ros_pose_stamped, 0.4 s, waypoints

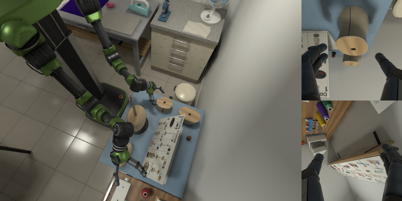R 733 -553 1117, 70 -58 -41, 71 63 31, 126, tips 0 -73 146, 12 72 147, -12 72 147. L 673 1 888, 64 -8 -76, 13 99 0, 105, tips 0 61 146, 12 -60 147, -12 -61 146. Base. Camera 804 -492 1921, -16 39 -91, 92 39 1
right_pose: {position: {x: 0.7326, y: -0.5535, z: 1.1168}, orientation: {x: 0.419, y: 0.729, z: -0.091, w: 0.534}}
right_gripper: {position: 0.1261}
right_thumb: {thumb_x: 0.0000, thumb_y: -0.0729, thumb_z: 0.1459}
right_index: {index_x: 0.0115, index_y: 0.0717, index_z: 0.1468}
right_middle: {middle_x: -0.0115, middle_y: 0.0718, middle_z: 0.1468}
left_pose: {position: {x: 0.6732, y: 0.0007, z: 0.8877}, orientation: {x: 0.061, y: 0.937, z: -0.020, w: 0.343}}
left_gripper: {position: 0.1048}
left_thumb: {thumb_x: 0.0000, thumb_y: 0.0615, thumb_z: 0.1458}
left_index: {index_x: 0.0115, index_y: -0.0603, index_z: 0.1465}
left_middle: {middle_x: -0.0115, middle_y: -0.0606, middle_z: 0.1464}
base: {forward: 0.0000, left: 0.0000, turn_left: 0.000}

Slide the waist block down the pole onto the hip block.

right_pose: {position: {x: 0.7327, y: -0.5535, z: 1.1166}, orientation: {x: 0.419, y: 0.729, z: -0.091, w: 0.533}}
right_thumb: {thumb_x: 0.0000, thumb_y: -0.0728, thumb_z: 0.1460}
right_index: {index_x: 0.0115, index_y: 0.0717, index_z: 0.1469}
right_middle: {middle_x: -0.0115, middle_y: 0.0718, middle_z: 0.1469}
left_pose: {position: {x: 0.6991, y: -0.0010, z: 0.8406}, orientation: {x: 0.060, y: 0.937, z: -0.021, w: 0.343}}
left_gripper: {position: 0.0956}
left_thumb: {thumb_x: 0.0000, thumb_y: 0.0545, thumb_z: 0.1458}
left_index: {index_x: 0.0115, index_y: -0.0523, index_z: 0.1465}
left_middle: {middle_x: -0.0115, middle_y: -0.0516, middle_z: 0.1464}
base: {forward: 0.0000, left: -0.0001, turn_left: 0.000}
